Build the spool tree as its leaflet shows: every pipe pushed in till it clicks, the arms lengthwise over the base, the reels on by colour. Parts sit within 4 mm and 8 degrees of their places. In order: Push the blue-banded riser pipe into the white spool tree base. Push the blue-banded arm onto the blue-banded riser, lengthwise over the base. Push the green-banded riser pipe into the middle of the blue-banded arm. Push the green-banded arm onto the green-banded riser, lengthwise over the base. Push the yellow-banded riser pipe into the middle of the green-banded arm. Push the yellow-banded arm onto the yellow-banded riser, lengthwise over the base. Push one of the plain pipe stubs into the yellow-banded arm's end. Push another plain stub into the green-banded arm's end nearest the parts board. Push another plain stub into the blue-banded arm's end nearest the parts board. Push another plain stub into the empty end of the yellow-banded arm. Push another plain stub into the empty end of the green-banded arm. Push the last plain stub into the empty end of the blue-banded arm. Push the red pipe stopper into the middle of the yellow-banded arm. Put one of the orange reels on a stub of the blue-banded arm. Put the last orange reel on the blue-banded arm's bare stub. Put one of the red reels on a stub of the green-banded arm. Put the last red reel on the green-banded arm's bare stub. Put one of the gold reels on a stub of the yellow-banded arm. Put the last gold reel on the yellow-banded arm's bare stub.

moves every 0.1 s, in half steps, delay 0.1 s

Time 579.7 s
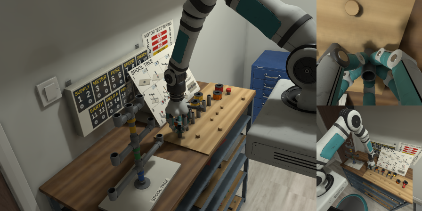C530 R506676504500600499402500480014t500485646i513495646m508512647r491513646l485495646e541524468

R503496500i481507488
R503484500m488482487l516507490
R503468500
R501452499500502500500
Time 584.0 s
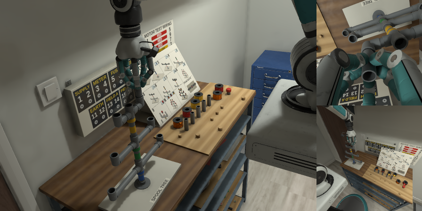C530 R474593450499600496402499521014t500485646i513496647m509512647r491513646l485495646e564489424

R504504502
hold
hold
R503512500
R503524500
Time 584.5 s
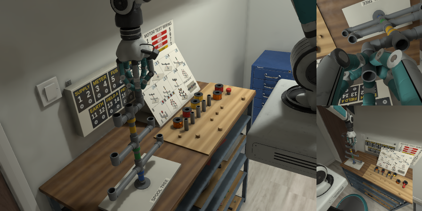C530 R474594450499600496402499521014t500485646i513496647m509512647r491513646l485495646e564489424

R504526502
R504522502
R504522499t501515491i480509486m487479484r509482488l518508489
Rt500517490i477508484m484479483r513482486l522507486
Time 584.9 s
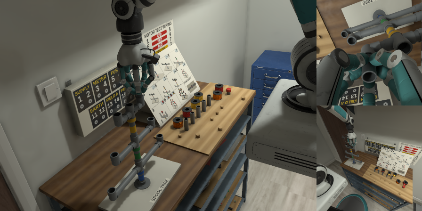C530 R475597451498600497402499521014t500486646i513496646m508511647r491512645l485495645e562490425

R501512499t500519489i475508482m483477481r515480484l524508484
R501504499
R501496499
R503488500
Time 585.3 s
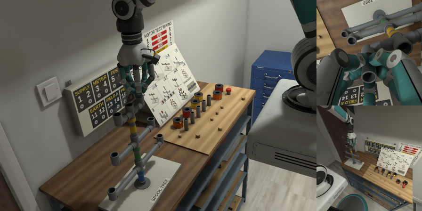C530 R474597450498600497402499521013t500486646i513495646m508512647r491513645l485495645e563490424

hold
R504490502t500517490i477509484m485478482r513481486l521507486
Rt500518488i475510482m483476480r514479483l524508484
hold
Rt500514492i480507487m487481486r511484488l518506489
